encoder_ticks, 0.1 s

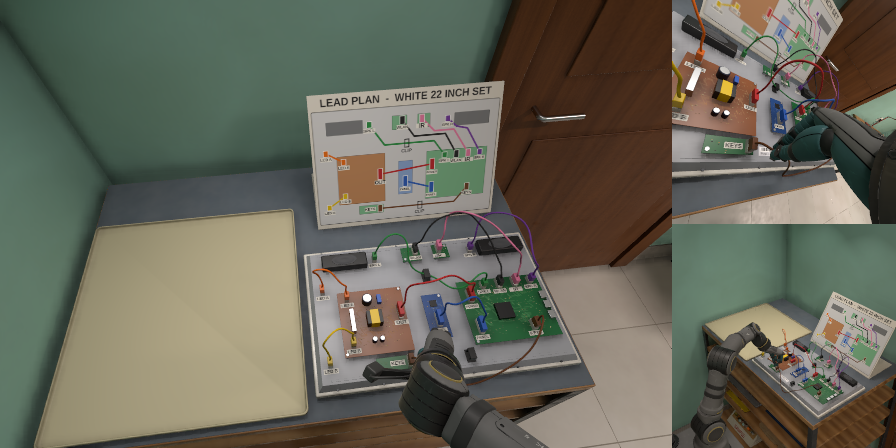R joints -1 15 36 97 -48 66 90, 487 155 935, 0 0 -100, 80 -60 0, 0, tips 13 35 106, 15 44 106, 5 37 54. Torso joints 425. Base. Camera 305 331 1601, 58 -7 -81, -12 -99 0
2040,2218,2455,3147,1499,2804,3070,0,13,35,106,15,44,106,5,37,54,425,0,0,2048

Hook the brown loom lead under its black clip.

2039,2220,2455,3148,1497,2803,3072,0,14,46,102,16,33,102,5,38,54,425,0,0,2048
